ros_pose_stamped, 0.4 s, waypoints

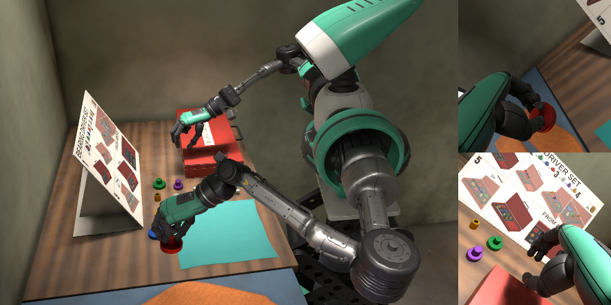R 499 -193 113, 31 10 -95, 90 30 32, 26, tips 15 26 124, 24 67 125, 6 67 125, -10 40 66, -22 39 59. L 466 304 159, 17 3 -99, -98 -10 -17, 9, tips 14 -34 124, 23 -56 124, 5 -59 125, -10 -43 56, -22 -42 51. Base. Camera 337 1019 810, 1 -86 -51, -100 -2 3
right_pose: {position: {x: 0.4992, y: -0.1930, z: 0.1126}, orientation: {x: 0.578, y: 0.799, z: 0.133, w: 0.095}}
right_gripper: {position: 0.0256}
right_thumb: {thumb_x: 0.0151, thumb_y: 0.0265, thumb_z: 0.1240}
right_index: {index_x: 0.0236, index_y: 0.0671, index_z: 0.1252}
right_middle: {middle_x: 0.0063, middle_y: 0.0670, middle_z: 0.1249}
right_ring: {ring_x: -0.0098, ring_y: 0.0401, ring_z: 0.0659}
right_little: {little_x: -0.0218, little_y: 0.0395, little_z: 0.0591}
left_pose: {position: {x: 0.4662, y: 0.3041, z: 0.1588}, orientation: {x: -0.741, y: 0.666, z: -0.052, w: 0.066}}
left_gripper: {position: 0.0085}
left_thumb: {thumb_x: 0.0143, thumb_y: -0.0339, thumb_z: 0.1237}
left_index: {index_x: 0.0233, index_y: -0.0556, index_z: 0.1243}
left_middle: {middle_x: 0.0051, middle_y: -0.0593, middle_z: 0.1249}
left_ring: {ring_x: -0.0100, ring_y: -0.0432, ring_z: 0.0559}
left_little: {little_x: -0.0218, little_y: -0.0418, little_z: 0.0508}
base: {forward: 0.0000, left: 0.0000, turn_left: 0.000}

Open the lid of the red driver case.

right_pose: {position: {x: 0.4272, y: -0.3390, z: 0.1244}, orientation: {x: 0.600, y: 0.768, z: 0.178, w: 0.137}}
right_gripper: {position: 0.0258}
right_thumb: {thumb_x: 0.0153, thumb_y: 0.0266, thumb_z: 0.1240}
right_ring: {ring_x: -0.0098, ring_y: 0.0401, ring_z: 0.0656}
right_little: {little_x: -0.0209, little_y: 0.0395, little_z: 0.0584}
left_pose: {position: {x: 0.4778, y: 0.1543, z: 0.1346}, orientation: {x: -0.646, y: 0.758, z: -0.066, w: 0.058}}
left_gripper: {position: 0.0000}
left_thumb: {thumb_x: 0.0142, thumb_y: -0.0513, thumb_z: 0.1174}
left_index: {index_x: 0.0224, index_y: -0.0517, index_z: 0.1227}
left_middle: {middle_x: 0.0051, middle_y: -0.0465, middle_z: 0.1185}
left_ring: {ring_x: -0.0099, ring_y: -0.0428, ring_z: 0.0559}
left_little: {little_x: -0.0214, little_y: -0.0418, little_z: 0.0508}
base: {forward: 0.0000, left: 0.0001, turn_left: 0.000}
